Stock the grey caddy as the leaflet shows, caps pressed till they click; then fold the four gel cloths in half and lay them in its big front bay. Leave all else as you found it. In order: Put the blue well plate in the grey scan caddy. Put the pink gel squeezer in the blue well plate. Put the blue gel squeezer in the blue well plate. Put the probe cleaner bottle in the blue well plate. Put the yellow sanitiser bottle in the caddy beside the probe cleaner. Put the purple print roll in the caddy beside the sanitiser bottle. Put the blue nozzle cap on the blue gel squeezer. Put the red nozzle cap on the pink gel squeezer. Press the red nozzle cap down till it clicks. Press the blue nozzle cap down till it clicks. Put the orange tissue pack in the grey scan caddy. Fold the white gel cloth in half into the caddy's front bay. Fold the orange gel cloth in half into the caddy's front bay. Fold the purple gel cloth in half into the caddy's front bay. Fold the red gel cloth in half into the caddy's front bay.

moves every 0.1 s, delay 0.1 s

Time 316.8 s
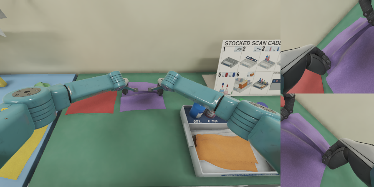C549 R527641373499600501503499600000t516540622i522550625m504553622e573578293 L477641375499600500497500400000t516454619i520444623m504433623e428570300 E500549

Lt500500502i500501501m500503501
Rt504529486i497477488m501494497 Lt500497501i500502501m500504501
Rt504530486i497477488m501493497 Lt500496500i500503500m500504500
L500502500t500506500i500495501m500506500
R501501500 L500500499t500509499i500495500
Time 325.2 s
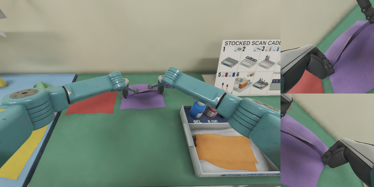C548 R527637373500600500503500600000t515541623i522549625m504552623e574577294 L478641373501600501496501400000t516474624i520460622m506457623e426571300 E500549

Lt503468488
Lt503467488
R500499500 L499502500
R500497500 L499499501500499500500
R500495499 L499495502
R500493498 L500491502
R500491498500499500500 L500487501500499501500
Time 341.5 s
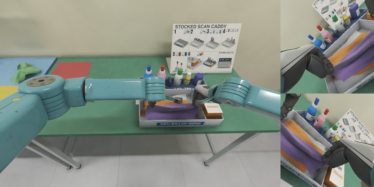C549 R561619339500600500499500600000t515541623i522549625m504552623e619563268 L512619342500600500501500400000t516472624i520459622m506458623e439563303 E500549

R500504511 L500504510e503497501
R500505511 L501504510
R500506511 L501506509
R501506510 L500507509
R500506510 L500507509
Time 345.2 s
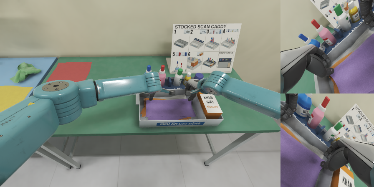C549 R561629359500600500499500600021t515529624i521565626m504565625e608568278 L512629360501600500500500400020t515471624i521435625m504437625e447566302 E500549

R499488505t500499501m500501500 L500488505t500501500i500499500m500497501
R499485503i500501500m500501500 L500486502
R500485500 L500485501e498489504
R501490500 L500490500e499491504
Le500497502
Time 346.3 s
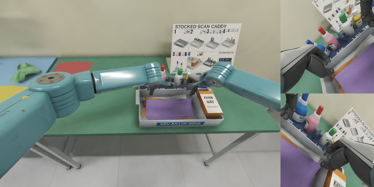C549 R561621360500600500499500600023t515528625i521566626m504566625e609565280 L512620361501600500500500400023t515472624i521434625m504434625e446561303 E500549

R487474490t500499500i500501500m500501500 L487475488t500502500i500498500m500498500
R481475489t500495500i500506500m500505500 L481476487500501500500t500505500i500495500m500495500
R476479488t500499500i500501500m500501500 L476479487t500502500i500498500m500498500
R473482488t500494500i500505500m500505500e493494510 L473482488t500505500i500495500m500495500
R472484488t500499500i500500499m500501500 L472483488t500502500i500498500m500498500e469489499
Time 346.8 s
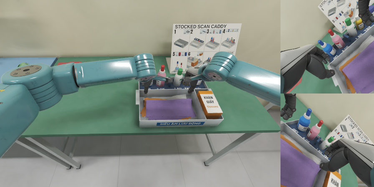C549 R553608355500600500500500600033t515523625i521571626m504571625e609562281 L503609355500600500500500400035t515478624i521428625m504428625e434556305 E500549

R471485488t500495500i500505500m500505500 L472485488t500504500i500496500m500496500
R471486488t501499500i500501500m500501500 L471485488i500498500m500498500
R470487489t501495499i500505500m500504500 L470487489t500504500i500497500m500497500
R469489491t500499500i500501500m500501500 L469489490
R468491492t500497500i500503500m500503500 L468492492i500498500m500498500
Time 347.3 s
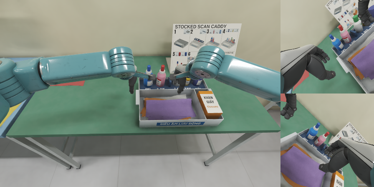C549 R538600349500600500500500600042t515519625i521575626m504575626e602560288 L488600349500600500499500400044t515483624i521424625m504424626e417552303 E500549

R467494492t500498500 L467494493
R467496494 L466496494e470493487
R466497495 L466497495
R466498496 L466498495
R466499495e473499512 L467499495
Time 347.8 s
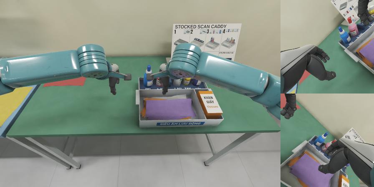C549 R521597345500600500500500600047t515515625i521578625m504578626e589561296 L470597345500600500499500400047t514484624i521422625m504422626e400549297 E500549

R470499496 L470499496
R475499497 L475499497
R482499498 L482499498
R488500498 L487499499
R494500499 L494500499
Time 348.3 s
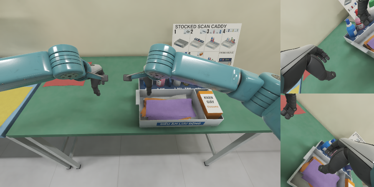C549 R506597343500600500500500600048t515515625i521578625m504578626e576561301 L456596343500600500500500400047t514484624i521422625m504422626e388548288 E500549

hold
L500500500
hold
hold
B501502500
B504507500
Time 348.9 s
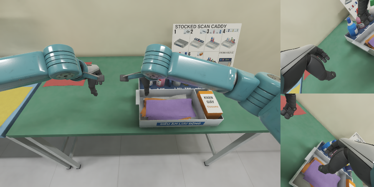C549 R504596343500600500500500600048t515515625i521578625m504578626e575561301 L454596343500600500500500400047t514484624i521422625m504422626e387548287 E500549

B508516500
B512524501
R498500501500500500500 B517532501
B520539500
B523545500
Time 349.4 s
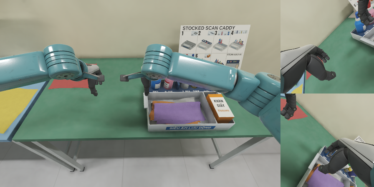C548 R504596343500600500500500600048t515515625i521578625m504578626e577561300 L454596343500600500500500400047t514484624i521422625m504422626e389548286 E500549

B526550501
B528554501
B529557501
B531559501
B531560501
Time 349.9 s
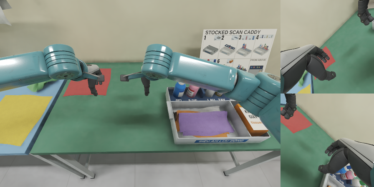C549 R504596343500600500500500600048t515515625i521578625m504578626e578561299 L454596343500600500500500400047t514484624i521422625m504422626e390548286 E500549

B531559501
B530557501
B528555501
B526552501
R500500499 B524547501
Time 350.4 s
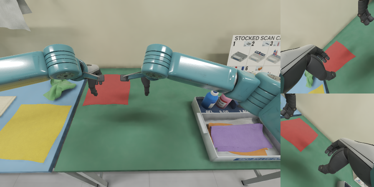C549 R505596343500600500500500600048t515515625i521578625m504578626e578561299 L454596343500600500500500400047t514484624i521422625m504422626e390548286 E500549

B521541501
B518534500
B514527500
B510519500
B506511500
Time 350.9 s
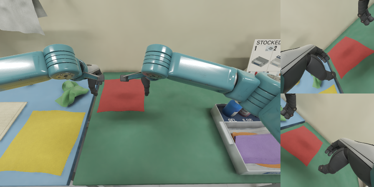C549 R505597343500600500500500600048t515515625i521578625m504578626e576561300 L454596343500600500500500400047t514484624i521422625m504422626e388548287 E500549

hold
hold
hold
hold
hold
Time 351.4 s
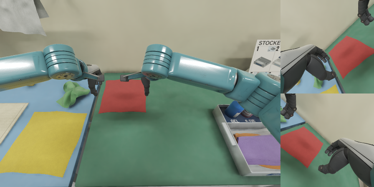C549 R504596343500600500500500600048t515515625i521578625m504578626e575561301 L454596343500600500500500400047t514484624i521422625m504422626e387548287 E500549

R499504506 L499504506
R499507513 L499508513
R498512521 L498512520500499500500
R496515526500499500500 L496515525
R496516528 L496516527
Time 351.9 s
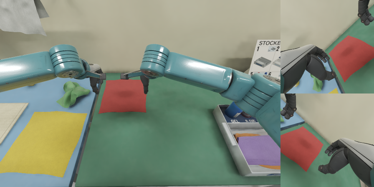C549 R504600349500600500500500600048t515515625i521578625m504578626e573561301 L454600349500600500500500400047t514484624i521422625m504422626e389550289 E500549

R497515527 L497516527
R497516527501499500500 L497516526501499500500
R497517526 L496517526
R498521523 L497521522
R498525518 L498526517e510508505
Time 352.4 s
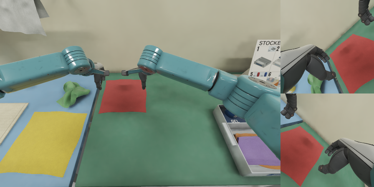C549 R502609364500600500499500600048t515515625i521578625m504578626e567563301 L452609364500600500501500400047t514484624i521422625m504422626e394554292 E500549

R498528514 L499528513
R499529512e489507498 L499528512
R499530511 L499529511
R500529512 L499530511
R499530511 L498531510
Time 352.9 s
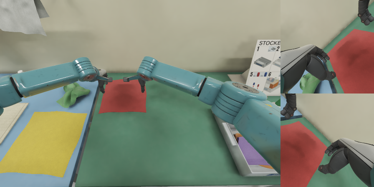C549 R501624371500600500499500600048t515515625i521578625m504578626e560567301 L451624370500600500501500400047t514484624i521422625m504422626e400560294 E500549

R499530510 L499529510
R500527507 L499526506
R500523503500500500500 L500523503
R500516501 L500517501
R500511500 L500511500
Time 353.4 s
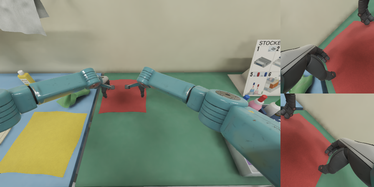C549 R501638375500600500499500600048t515515625i521578625m504578626e551572298 L451638374500600500501500400047t514484624i521422625m504422626e407567295 E500549

R500506500 L500505500
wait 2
R500500500
R500501500 L500502500
R500503500 L500503500
R500503500 L500504500
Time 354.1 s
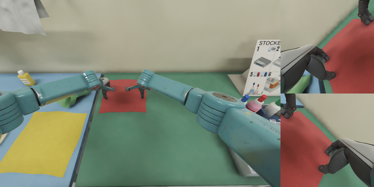C549 R501640375500600500499500600048t515515625i521578625m504578626e549573297 L451640374500600500501500400047t514484624i521422625m504422626e408569295 E500549

R500503500 L500504500
R500504500 L500505499t501500500
hold
Lm501499500
hold
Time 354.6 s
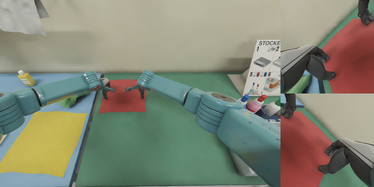C548 R501641375500600500499500600048t515515624i521578625m504578625e549573298 L451641374500600501501501400048t515484624i521422625m504422625e408569295 E500549

L500504500
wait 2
Rm500501500 Lt502501501
hold
Rt500501500 Lm500500501
R500503500
Rt500505500i500495500m500496501 Lt501495500i500505500m500505500
L500504499
Ri500495500m500495500 Li500505500m500505500
Rt500505500i500494500m500494500 Lt501494500i500505500m500505500
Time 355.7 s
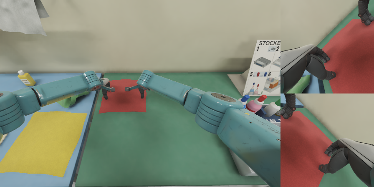C548 R501641375500600501499500600042t515518625i521574626m504577626e549573298 L451641374500600500501500400044t514484625i521426625m504424625e408569295 E500549

Ri500495500m500499500 Li500504500m500505500
Rt500505500i500494500 L499503500t501493499i500505500m500503499
Rt500506500i500494500 Lt501498499i500504500m500500499
Ri500494500 L499504500i500504500m500499500
Rt500504500i500494500 Li500505500
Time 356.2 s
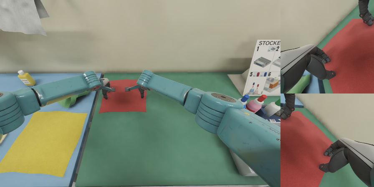C548 R501641375500600500498500600035t515520625i521564626m504577626e549573298 L451641374500600500501500400038t514482624i521433625m504426625e408569295 E500549

Rt500502500i500494500
Ri500494500 Li500506500
R500503500t500502499i500494499 Li500507499
Ri500493499 L500504499t501493499i500506498m500502499
Ri500493499 L500505499t502480496i499513495m500507498
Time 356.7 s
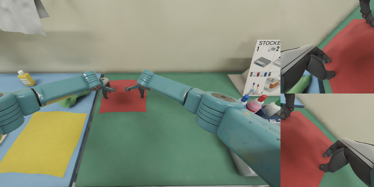C549 R501641375500600500499500600031t515519625i521556625m504576625e549573297 L451641374500600501501501400034t515480624i521437626m504426625e408569295 E500549

Ri500495500 Lt503469491i499520492m500511497
Ri500495500 Lt503468490i499517493m500511497
Ri500495499 Li499512496m500510498
Rt500503500i500498500 Lt502485494i499511496m500507499
R500503500t501515497i499493497m500495499 L498503500t502484494i500514495m500505500
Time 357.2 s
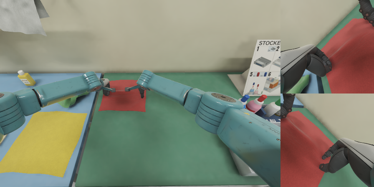C548 R501641375500600500499500600027t515520624i521548625m504576625e549573298 L451641374500600500501500400000t516458619i519450622m504440622e408569295 E500549

Rt503528493i498486493m500490498 Lt503483493i501515494m500505500
Rt504534488i497481490m501487497 Lt504481492i502516493m500505499
R500503499t503525490i498485492m501488497 L498503500t504479491i502517493m500506499
Rt504523491i497483491m500492498 L499504500t504478490i501518492
R500502500t505522491i497482490m500494499 L500504500i500519491m500503499
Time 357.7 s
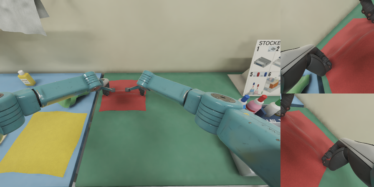C548 R501642375500600500499500600000t513538621i521544623m505563622e549574297 L451641374500600501501501400000t514458621i520451623m504447621e408569295 E500549

R500503500t505523490m500495499 Lt505478490i499520491m500503499
Rt506524490m500495500 L501504499499500500500t505477490
Rt506524489 L501504499i498520490m501503499
R500503501m500497499 Lt506475488i498520489m501504499
Rt507517492m500497499 L501503499i498520489
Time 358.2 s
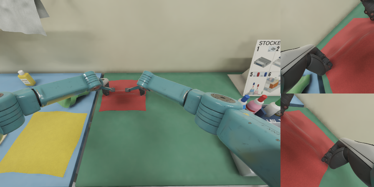C548 R501642375500600500499500600000t511547619i520540622m504557622e549574297 L450641374500600500502500400000t512457621i521454624m505449621e408569295 E500549

R500500500t504493506i501507503m500501504 L500500500500500500500i497520489m500505499
hold
Rt505496504m500500503 Lt506476488
Rt505500503m500498502
Rt505501502m500497501 Lm500506497
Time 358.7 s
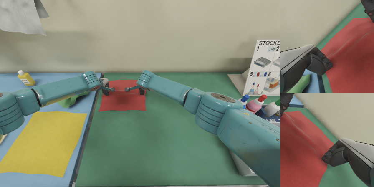C549 R501641375500600500498500600000t511545623i521545624m504555624e549574297 L450641374500600501502501400000t512455621i521456623m504448623e408569295 E500549

Rt505502501m500496501 Lt507476488
Rm500495500
R501503499m500494500 L500499501m501507497
R501500499m500493499 L500496501
R501497499t504504499i500498499m500496498 L500493501
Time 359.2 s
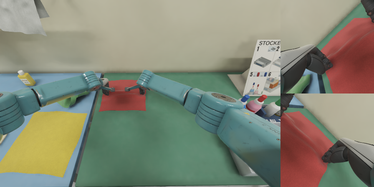C549 R501640375500600500498500600000t511546625i521547625m504554627e549573297 L450640374500600500502501400000t512454621i521457623m505448624e408569295 E500549

R501494500t506517494i498490496m501492495 L500491500m500508496
R501492500i498491496m501493495 L501491500t507479490i497515492m500506497
R500493500t505500499i500505501m500504499 L501493500t505495497i500497500m500496500
R500495500t505483501i501520503m500514499 L500496500t504519503i501477503m500481502
Rt504470501i501527502m500524501 Lt503529504i502469503m500475502
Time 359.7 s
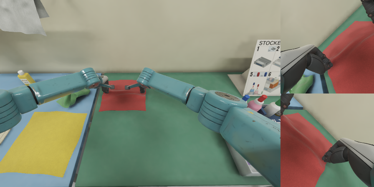C549 R501638375500600500499500600000t510548623i520548624m504558626e551573298 L450637374500600501502501400000t512455621i521453624m504445624e407567295 E500549

Rm500517499 Lt502530503i502473501m500481501
Rt501481500i500516499m500510499 Lt500517500i499484499m500490500
Lt501506500i498494499m500497500
Lt501501500
hold
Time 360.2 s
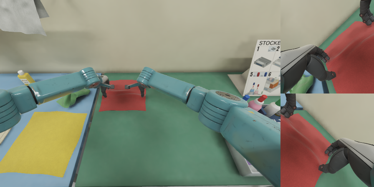C549 R501637375500600500499500600047t515516625i521577626m504578626e551572298 L450637374500600501502501400048t515485624i521422625m504422625e407567295 E500549

Rt501501500i500499500m500499500 Li500499500
R500501501t501498500i500502500m500501500 L500501501t500501500i500498500m500499500
R500503501t500500499i500501500m501500500 L501503501
R500504501t500497500i500503500m500503500 L501504502t500503500i500498500m500498500
R500504500 L501505502t500502500i500499500
R500504500i500502500 L501505502t500502500i500499500m500498500
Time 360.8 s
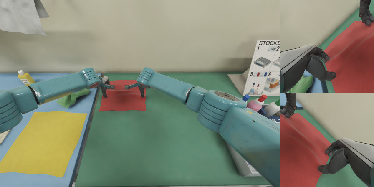C549 R501638375500600500499500600049t515515624i521579625m504579626e550573298 L451637375500600500502500400051t515486624i521420625m504420625e408568295 E500549

R500504501t500499500 L500506501i500499500
R500504501 L499505500
R500503500 L500504500
hold
L500501500
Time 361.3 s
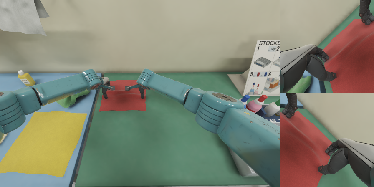C549 R501640375500600500499500600053t515513625i521581625m504581626e549573297 L451640375500600500502500400054t515487624i521419625m504419625e409569295 E500549

hold
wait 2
R500501500
R500502500 L500502500
R500503500 L500503500
R500503500 L500503500
